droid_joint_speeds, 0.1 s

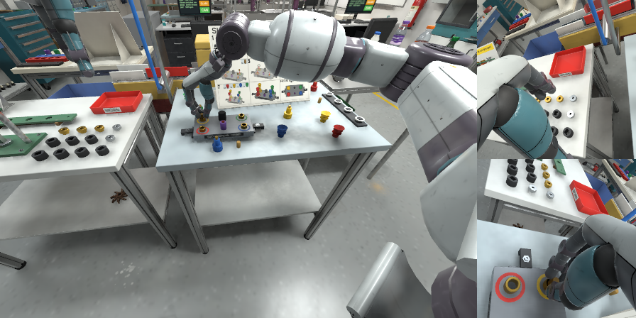R joints 123 68 -80 111 83 -61 14, 743 -290 62, 0 0 -100, 86 51 0, 3, tips 22 46 153, 34 70 155, 9 67 154. L joints 138 24 -74 99 68 -98 70, 768 -45 265, 0 0 -100, -100 0 0, 119, tips 22 14 152, 30 -130 154, 6 -130 154. Torso joints 284. Base. Camera 240 -51 376, 55 -44 -71, -62 -78 0

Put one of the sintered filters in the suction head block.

[0.00, 0.00, 0.00, 0.00, 0.00, 0.00, 0.00, 0.96, 0.000, 0.000, 0.000, 0.000, 0.000, 0.000, 0.000, 0.000, 0.000, 0.00, 0.00, 0.00, 0.00, 0.00, 0.00, 0.00, 0.00, 0.000, 0.000, 0.000, 0.000, 0.000, 0.000, 0.000, 0.000, 0.000, 0.000, 0.000, 0.000, 0.00]
